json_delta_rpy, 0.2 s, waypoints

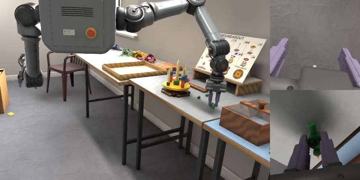R -52 -672 850, 0 0 -100, -27 -96 0, 23. L 479 454 754, 21 11 -97, 1 -99 -11, 94. Base. Camera -1173 -177 1300, 94 -7 -32, -6 -100 4

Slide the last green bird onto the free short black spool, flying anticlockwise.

{"right": {"position": {"x": 27.2, "y": 17.3, "z": 29.0}, "rotation": {"roll": 0.0, "pitch": 0.0, "yaw": 4.0}, "grip": 0.00}, "left": {"position": {"x": 0.4, "y": -0.1, "z": 0.0}}, "base": {"forward": 0.0, "left": 0.1, "turn_left": 0.0}}
